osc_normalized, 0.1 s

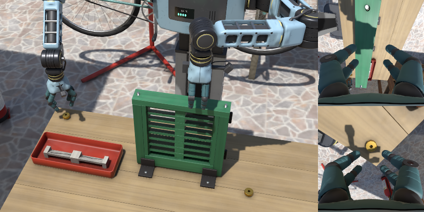R 266 -498 823, 0 0 -100, 62 -78 0, 42, tips 18 -29 131, 19 29 131, -19 28 131, -19 -29 131. L 448 55 1127, 0 -1 -100, 99 13 0, 57, tips 18 37 131, 19 -36 131, -19 -36 131, -19 36 131. Base. Camera 1379 158 1987, -70 -17 -69, -22 98 -2

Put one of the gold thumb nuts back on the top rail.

[0.000, 0.002, 0.001, 0.000, 0.000, 0.000, 0.25, 0.000, 0.000, 0.000, 0.000, 0.000, 0.000, 0.000, 0.000, 0.000, 0.000, 0.000, 0.000, 0.056, 0.152, -0.001, 0.009, 0.002, 0.129, -0.04, 0.000, 0.000, 0.000, 0.000, 0.000, 0.000, 0.000, 0.000, 0.000, 0.000, 0.000, 0.000, 0.000, 0.000, 0.000]
